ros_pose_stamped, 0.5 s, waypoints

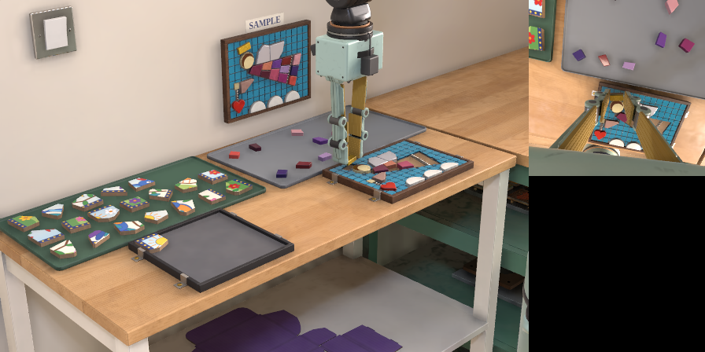R 595 27 54, 0 0 -100, 11 -99 0, 35. Camera -598 1236 723, 71 -58 -39, -64 -76 -2
pose: {position: {x: 0.5948, y: 0.0268, z: 0.0545}, orientation: {x: -0.998, y: -0.056, z: 0.000, w: 0.000}}
gripper: {position: 0.0349}

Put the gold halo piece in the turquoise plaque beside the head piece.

pose: {position: {x: 0.5956, y: 0.0266, z: 0.0421}, orientation: {x: -0.998, y: -0.056, z: 0.000, w: 0.000}}
gripper: {position: 0.0302}
